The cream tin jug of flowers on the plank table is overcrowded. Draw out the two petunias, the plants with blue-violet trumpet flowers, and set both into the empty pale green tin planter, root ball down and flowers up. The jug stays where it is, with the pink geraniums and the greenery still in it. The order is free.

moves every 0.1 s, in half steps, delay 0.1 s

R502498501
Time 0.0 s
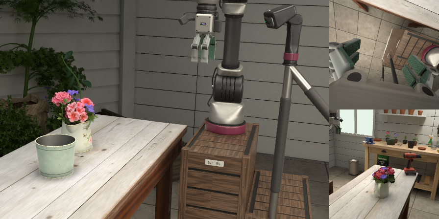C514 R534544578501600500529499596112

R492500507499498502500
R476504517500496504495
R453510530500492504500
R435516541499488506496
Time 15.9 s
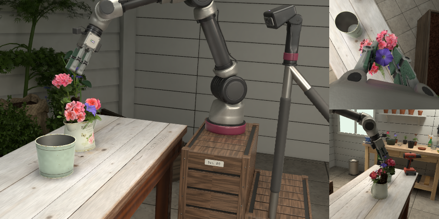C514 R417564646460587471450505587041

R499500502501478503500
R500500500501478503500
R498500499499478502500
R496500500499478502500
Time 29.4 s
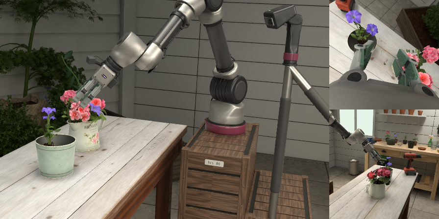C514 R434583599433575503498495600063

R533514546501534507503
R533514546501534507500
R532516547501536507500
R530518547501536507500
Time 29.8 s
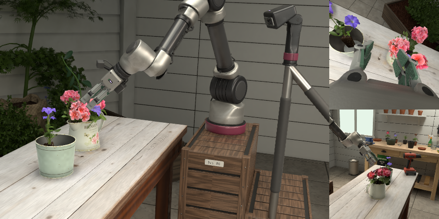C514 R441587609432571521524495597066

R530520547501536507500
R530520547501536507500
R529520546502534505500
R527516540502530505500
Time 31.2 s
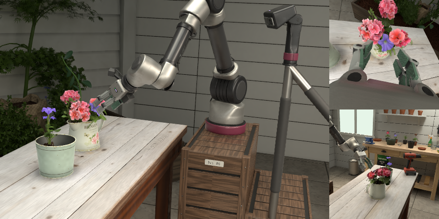C514 R450594624440565548561497580066

hold
R496508509496500503500
R485520517494498504496
R478526522491496504500
R479524523490498506500
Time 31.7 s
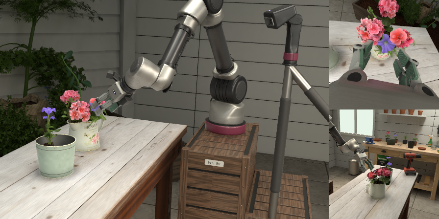C514 R447598627439565545560501580066

R484520519491498504500
R489514513
R491510509
R492508507
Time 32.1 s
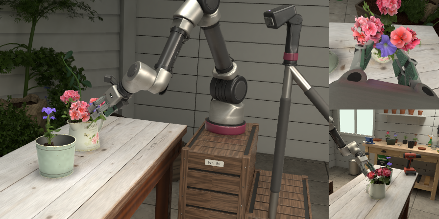C514 R444602630437566541559506580062

R496504504
hold
hold
R502496501500500500489
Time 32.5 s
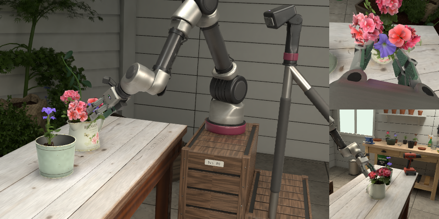C514 R442604631437566541559506581062

hold
hold
hold
hold
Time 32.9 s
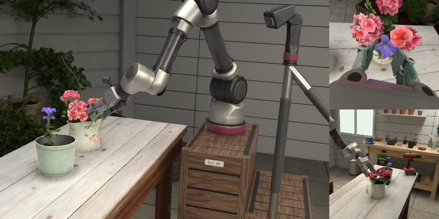C514 R442603631437566541559506581054

R502498501500500500495
hold
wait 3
R503494508497496501500
R505490516495492502500
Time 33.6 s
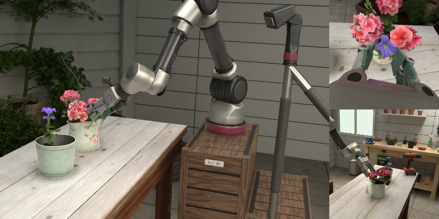C514 R442604631437566541559506581054

R504486522492490503500
R504484522493488501500
R503484521493492501500
R501482516493498501500
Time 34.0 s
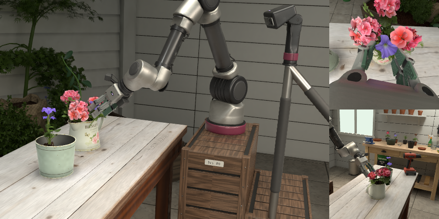C514 R443602634433567533553510584054

R498480513496500500500
R498480513496500500500
R499478511496500503500
R498474508
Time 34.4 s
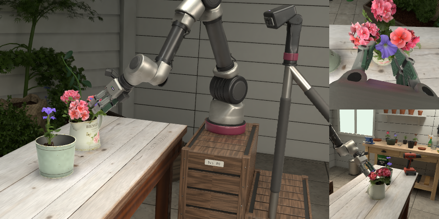C514 R442599637433569529552514585054

R499470506499500502500
R498470504
R501478503
hold
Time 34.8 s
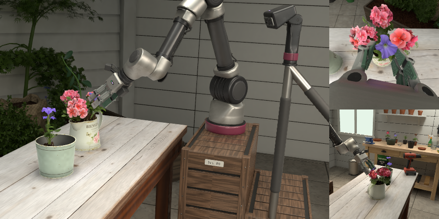C514 R442594639433569528552515584054

R503494499
hold
R501494498500502500500
R498490495500512500500
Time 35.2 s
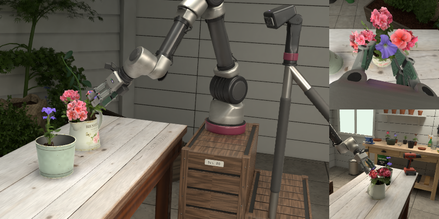C514 R441593639433569529552515584054

R497484487502522501500
R497482483504526500500
R497484483505522498500
R498490490504512500500
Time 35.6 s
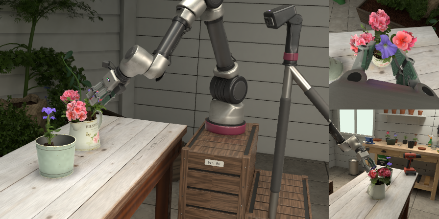C514 R441591637438569538563513577054

R502494496
R503494499499500502500
hold
hold
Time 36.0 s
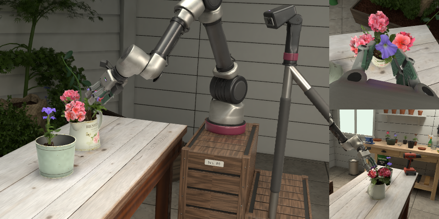C514 R440590635441568543567511573054

R498492495502510501500
R495490488504518500500
R495490484506520501500
R496490487506518501500
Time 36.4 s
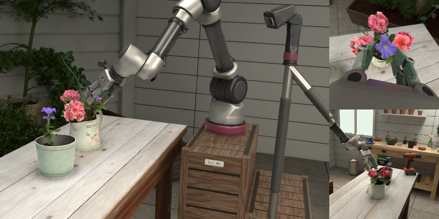C514 R439589634445568548572509569054

R497492492504512502500
hold
hold
R506488510496486503500
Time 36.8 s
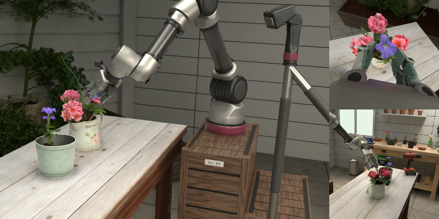C514 R438589632450567555578507562054

R511480519495472502500
R513474522495468502500
R511472519496472503500
R509472513499478502500
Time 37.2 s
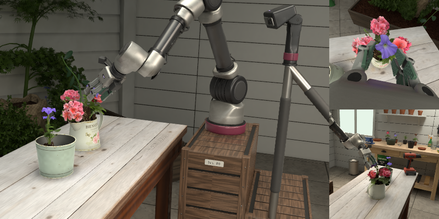C514 R439586635441567544567510574054

R508472506499484502500
R505480503
hold
hold
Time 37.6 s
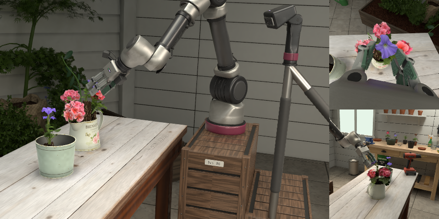C514 R441581637435567536557511581054

R503496499500500500500
hold
hold
R503476504
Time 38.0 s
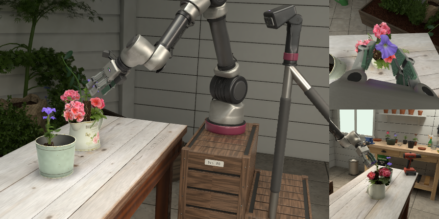C514 R441581636436567536558511581054

R502454505
R501432507500498500500
R502418510502498501500
R502410510
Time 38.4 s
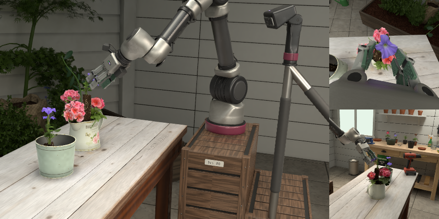C514 R440573637436568536557511581054

R501412507501498503500
R500414500504496502500
R500422487504496502500
R500450451504496502500
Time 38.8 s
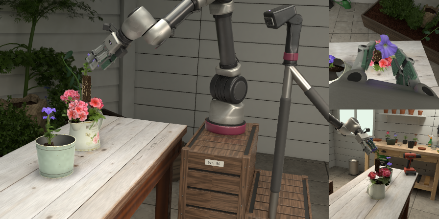C514 R440555638434567535555511583054

R499478417505492503500
R499498399505490503500
R499508394505490503500
R499516394505488503500
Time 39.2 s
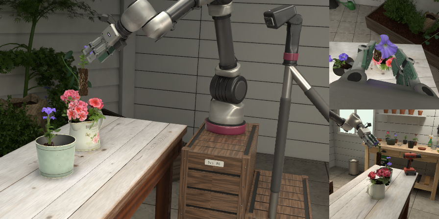C514 R439549623432565534551508586054

R500524397505486503500
R500532402506486505500
R497538403506486505500
R497540403505486503500
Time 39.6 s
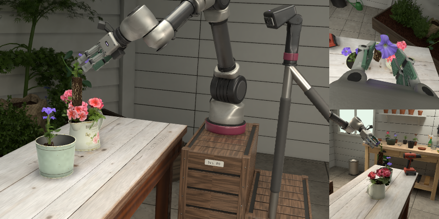C514 R439554600428562531543505590054

R498538405506486501500
R500540415505486503500
R499542430505488503500
R500538455
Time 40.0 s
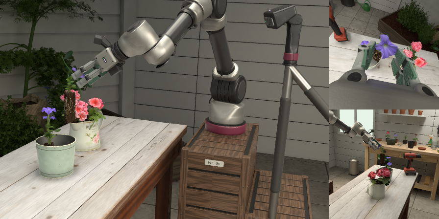C514 R438564580424560527534500594054

R501530480
R502514496499498502500
hold
hold
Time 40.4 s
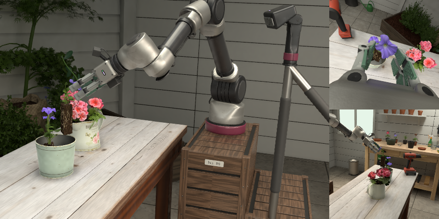C514 R437571573423559525531499595054

R504496502
R504500502
R504516502
R504532502
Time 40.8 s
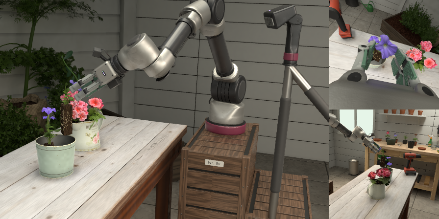C514 R438571573423559525530499595054

R504544502
R503552504
R503556504
R501556503
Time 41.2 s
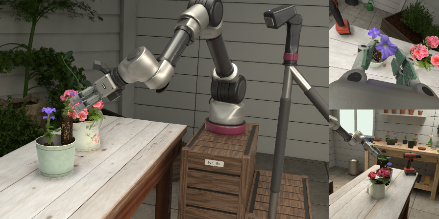C514 R438582574423558525531499595054

R499554502
R499554502
R499550502
R499544502
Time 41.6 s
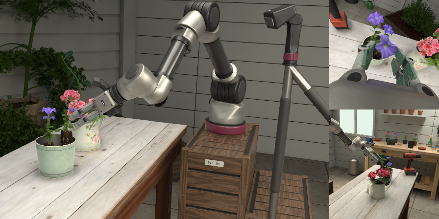C514 R437595574423558525531499595054

R499532502
R499522502
R501516503
R502512501500500500515
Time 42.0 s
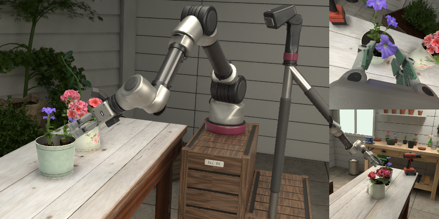C514 R436603574423558525531499595054

hold
R502498501
hold
hold
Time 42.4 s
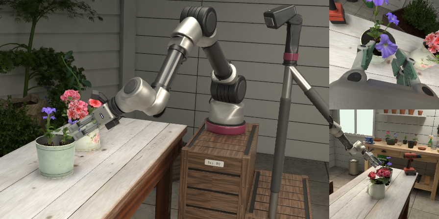C514 R436604574423558525531499595063

hold
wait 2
R518484496
R534472495500500500497
R546468510499500497500
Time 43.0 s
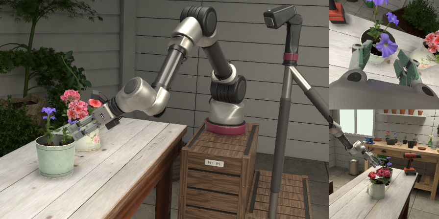C514 R437603574423558525531499595069

R547474535499502497490
R543484566497504496500
R532496592496506494494
R528504606497506492500
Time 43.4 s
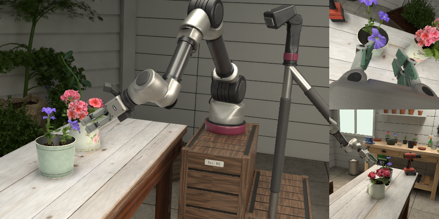C514 R447599581424560525532500595059

R528506606499506493495
R528504606498506495500
R528504606496506494494
R529504606497506492500
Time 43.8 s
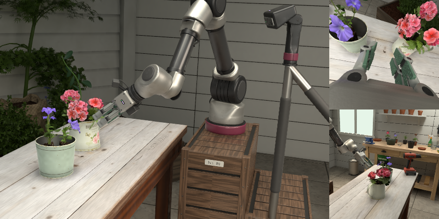C514 R452600603428564527535500594047

R529504606499506493494
R528504606499506493500
R526504605496506494493
R523506606498506495500
